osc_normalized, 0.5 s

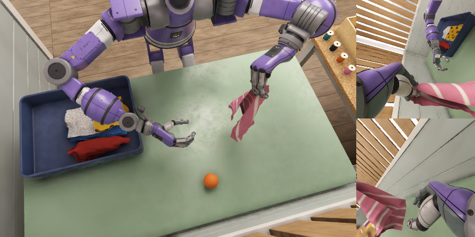R 493 -63 200, -18 95 -24, 98 18 0, 38, tips 15 20 124, 21 73 125, 4 74 125, -13 73 122. L 502 144 416, 61 -12 -79, -4 98 -18, 0, tips 16 -46 125, 22 -55 127, 3 -47 126, -13 -47 122. Base. Camera 766 -178 1040, -36 10 -93, 24 97 1

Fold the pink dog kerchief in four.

[0.000, 0.000, 0.000, 0.000, 0.000, 0.000, 0.21, 0.000, 0.000, 0.000, 0.000, 0.000, 0.000, 0.000, 0.000, 0.000, 0.000, 0.000, 0.000, 0.000, 0.000, 0.000, 0.000, 0.000, 0.000, 1.00, 0.000, 0.000, 0.000, 0.000, 0.000, 0.000, 0.000, 0.000, 0.000, 0.000, 0.000, 0.000, 0.000, 0.000, 0.000]
